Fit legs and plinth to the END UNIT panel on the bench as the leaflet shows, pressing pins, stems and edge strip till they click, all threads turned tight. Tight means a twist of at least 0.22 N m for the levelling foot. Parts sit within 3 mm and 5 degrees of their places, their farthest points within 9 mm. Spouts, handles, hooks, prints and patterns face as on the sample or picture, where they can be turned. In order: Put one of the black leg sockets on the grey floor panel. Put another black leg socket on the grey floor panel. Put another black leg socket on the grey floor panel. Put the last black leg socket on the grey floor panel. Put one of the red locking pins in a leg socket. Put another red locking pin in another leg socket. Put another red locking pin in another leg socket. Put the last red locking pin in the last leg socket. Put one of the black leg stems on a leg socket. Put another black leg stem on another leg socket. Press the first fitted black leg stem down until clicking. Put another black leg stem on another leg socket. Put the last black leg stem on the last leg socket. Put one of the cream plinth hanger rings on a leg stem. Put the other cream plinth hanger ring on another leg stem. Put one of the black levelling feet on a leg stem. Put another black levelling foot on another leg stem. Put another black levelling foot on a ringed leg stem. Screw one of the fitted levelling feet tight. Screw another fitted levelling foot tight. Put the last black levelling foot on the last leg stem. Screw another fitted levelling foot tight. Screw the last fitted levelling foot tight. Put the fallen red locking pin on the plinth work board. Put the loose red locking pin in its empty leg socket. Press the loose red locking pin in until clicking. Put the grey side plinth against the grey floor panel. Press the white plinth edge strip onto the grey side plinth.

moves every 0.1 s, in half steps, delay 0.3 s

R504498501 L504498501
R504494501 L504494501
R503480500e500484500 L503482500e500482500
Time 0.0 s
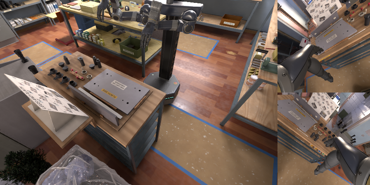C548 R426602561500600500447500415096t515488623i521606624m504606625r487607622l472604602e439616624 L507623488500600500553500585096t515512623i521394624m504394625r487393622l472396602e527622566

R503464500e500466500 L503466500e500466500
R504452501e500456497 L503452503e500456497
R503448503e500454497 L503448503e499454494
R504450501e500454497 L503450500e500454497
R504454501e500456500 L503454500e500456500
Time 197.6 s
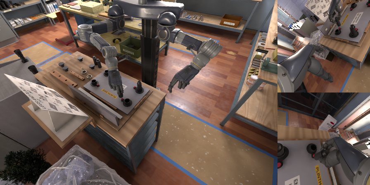C548 R465653396500600501525501403022t514528624i524565625m504565625r490543556l478542551e405597481 L550632382500600500592500540096t515512623i523394624m506394625r490460566l478461560e605617450

R497516503i497484495m498483493
R496520505t504533487i497483494m499482492
R496528505t505536484i497481493m500480491
R495532503t506540481i496479491m500478489
R495538503t506542479i497479492
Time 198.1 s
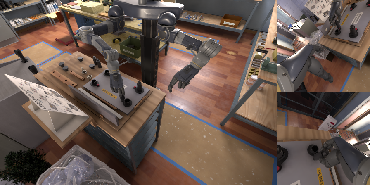C548 R466657395500600499524499403022t514528624i524565625m505566626r489543556l478542551e407600480 L550632382500600500592500540096t515512623i523394624m506394625r490460566l478461560e605618450

R495540503
R495534503
R495534503
hold
hold
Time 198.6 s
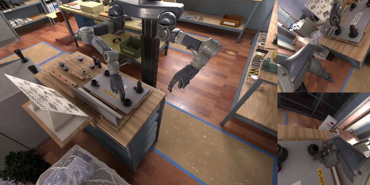C548 R466659395501600499524498403022t514527624i525564625m509565625r489543556l478542551e407602480 L550632383500600500592500540096t515512623i523394624m506394625r490460566l478461560e605618450

R496518505
R498502506
R499490504e500490500
R500478503e503480500
R510464501e511480493
R521462494
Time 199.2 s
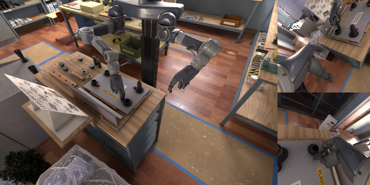C548 R466658395500600500524500403022t513528624i525564625m509566625r489543556l478542551e407601480 L550633382500600501592500540096t515512623i523394624m506394625r490460566l478461560e605618450

R530476483
R532496477
R525502482
R516500490
R507500498
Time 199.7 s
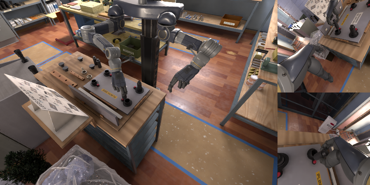C548 R471652392500600500525500403022t512528624i525564625m509566625r489543556l478542551e411598477 L550632382500600500592500540096t515512623i523394624m506394625r490460566l478461560e605618450

R504498501
Rt509543479
hold
hold
hold
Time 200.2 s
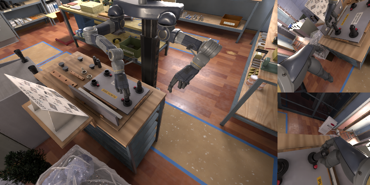C548 R475652389500600500525500403022t512528624i525564625m509566625r489543556l478542551e415599474 L550632382500600500592500540096t515512623i523394624m506394625r490460566l478461560e605618450

hold
R496500505
hold
hold
R499498504
hold
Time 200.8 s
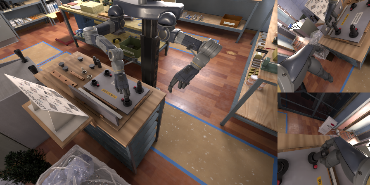C548 R474652389500600500524500403022t513527624i525564625m509566625r489543556l478542551e415599474 L550632382500600500592500540096t515512623i523394624m506394625r490460566l478461560e605618450

hold
R499504504500500497500
R497512503501500496500
R497518503
R499520504
R499520504e501508498
R499524504e504504498
R499526504e505508497
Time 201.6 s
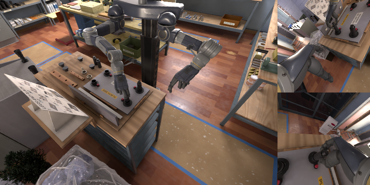C548 R474655389502600501525500403022t513527624i525564625m509566625r489543556l478542551e414601475 L550632382500600500592500540096t515512623i523394624m506394625r490460566l478461560e605618450

R499520504e501516498
R499510504e501510498
hold
hold
hold
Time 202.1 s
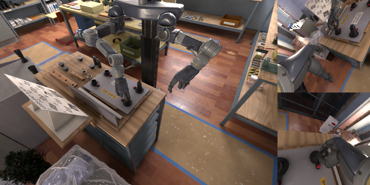C548 R474661389502600500525500403022t513528624i525564625m509566625r489543556l478542551e414603475 L550632382500600500592500540096t515512623i523394624m506394625r490460566l478461560e605617450

R499508504
R496514505t510543478m496477489
R496520505
R496524505
R495530503
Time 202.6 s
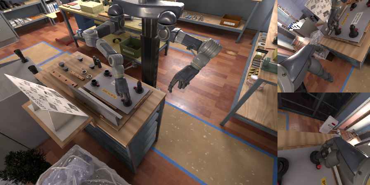C548 R474661389502600500525499403022t513528624i525564625m509566625r489543556l478542551e414603475 L550632382500600500592500540096t515512623i523394624m506394625r490460566l478461560e605617450

R495534503t507542479m497478490
hold
hold
R493524505
R495512503
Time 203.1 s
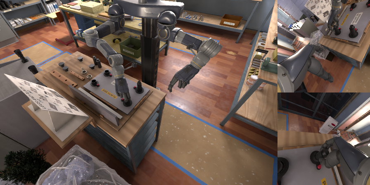C548 R474661389503600499525498403022t513528623i525564624m508566625r489543556l478542551e414604475 L550632383500600500592500540096t515512623i523394624m506394625r490460566l478461560e605617450

R495504503
R496496505
R496494505
R496492505
hold
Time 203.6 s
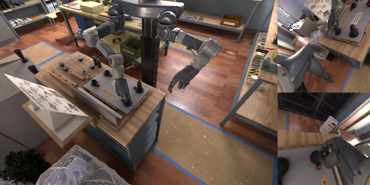C548 R474661389502600500525500403022t512528623i525564624m507566625r489543556l478542551e415604474 L550633382500600500592500540096t515512623i523394624m506394625r490460566l478461560e605617450

hold
R499496504t506533487i496485495m499482493
R497498503t502512497i499495499m500494498
Rt500499500i500501500m500501500
Rt500498500i501502500m500502500
Rt500497500i500503500m500503500
